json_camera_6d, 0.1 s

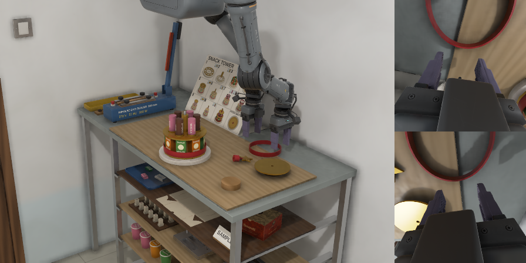R 334 50 2167, -1 92 38, 77 -24 60, 60. L 231 2 2280, -1 92 38, -77 24 -60, 60. Base. Camera 935, 1 -92 -38
{"right": {"position": [0.334, 0.050, 2.167], "rotation": [-0.642, -0.301, 0.705, 0.766, -0.238, 0.597], "gripper": 0.060}, "left": {"position": [0.231, 0.002, 2.280], "rotation": [0.643, 0.296, -0.706, -0.765, 0.241, -0.597], "gripper": 0.060}, "base": [0.000, 0.000, 0.000]}

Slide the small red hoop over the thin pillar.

{"right": {"position": [0.333, 0.071, 2.175], "rotation": [-0.643, -0.302, 0.704, 0.766, -0.239, 0.597], "gripper": 0.060}, "left": {"position": [0.231, 0.023, 2.287], "rotation": [0.643, 0.296, -0.707, -0.766, 0.241, -0.596], "gripper": 0.060}, "base": [0.000, 0.000, 0.000]}
